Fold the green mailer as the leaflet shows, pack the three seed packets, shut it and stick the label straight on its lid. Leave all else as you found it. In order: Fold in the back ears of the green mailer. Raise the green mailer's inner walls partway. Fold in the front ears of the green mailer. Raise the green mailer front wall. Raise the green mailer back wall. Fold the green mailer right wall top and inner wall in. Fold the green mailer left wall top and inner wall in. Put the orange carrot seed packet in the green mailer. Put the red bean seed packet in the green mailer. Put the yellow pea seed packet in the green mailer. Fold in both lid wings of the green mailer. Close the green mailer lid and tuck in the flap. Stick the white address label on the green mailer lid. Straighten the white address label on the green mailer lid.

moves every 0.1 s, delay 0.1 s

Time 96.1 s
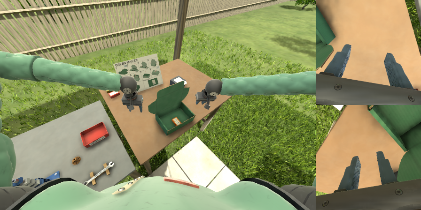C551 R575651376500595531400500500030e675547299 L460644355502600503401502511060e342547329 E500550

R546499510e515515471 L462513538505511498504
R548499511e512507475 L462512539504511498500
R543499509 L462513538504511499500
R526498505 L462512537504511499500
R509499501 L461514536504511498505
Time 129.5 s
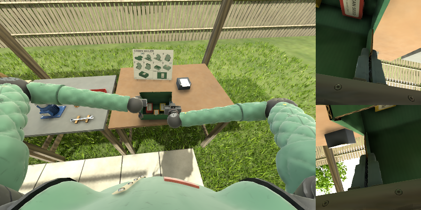C551 R523659385501534594400499501002e643605324 L466654384499568574400501498002e347579330 E500550

L500500498500500500520
L500500497500499500500
L500499497500500501500
L500497497
L499492492e500495501
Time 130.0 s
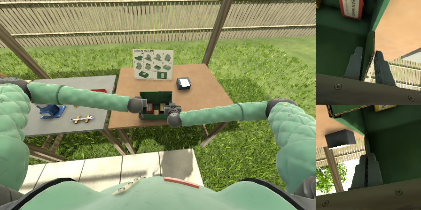C551 R523659385501535594400499501002e643604324 L466654383498568573400500498022e347579330 E500550

L498486486500501500505e497491499
L491478481499506503500
L483473481496512506504
L482471490492519507500
L487473503488523507504e478455482
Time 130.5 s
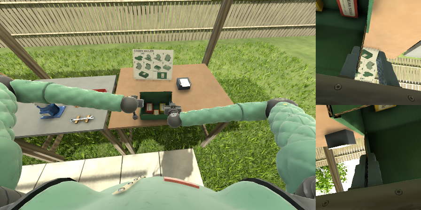C551 R523659385501535594400499501002e643604324 L461645376503571571401494510031e341573325 E500550

L492474511486525508500e486451489
Re498500502 L493474514485526508504e491451492
L494475514485526508500
L493474513485526508504
L496475512485525508500
